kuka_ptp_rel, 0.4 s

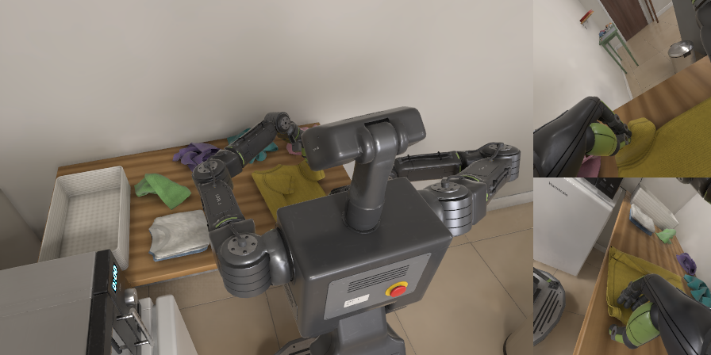R joints 63 65 -87 136 66 -46 0, 301 -125 916, -1 0 -100, 31 95 0, 35, tips 15 21 124, 21 71 125, 4 71 125, -13 73 122, -28 75 109. L joints 78 6 -81 63 99 -57 -37, 524 -121 970, 0 -7 -100, -6 100 -6, 0, tips 15 -42 124, 21 -48 125, 7 -50 127, -13 -47 121, -28 -49 110. Torso joints 467. Base. Camera -364 276 1863, 68 -18 -71, -29 -96 -3

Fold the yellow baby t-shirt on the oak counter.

R: PTP_REL {A1 -0.01, A2 -1.45, A3 0.22, A4 -0.33, A5 -0.76, A6 -0.64, A7 1.27}
R: GRIP(20.3)
R: SET_thumb({thumb_x -0.1, thumb_y 8.4, thumb_z 0.0})
R: SET_index({index_x -0.1, index_y -8.8, index_z -0.4})
R: SET_middle({middle_x 0.0, middle_y -10.1, middle_z -0.5})
R: SET_ring({ring_x 0.0, ring_y -9.8, ring_z 0.1})
R: SET_little({little_x -0.4, little_y -8.6, little_z 0.2})
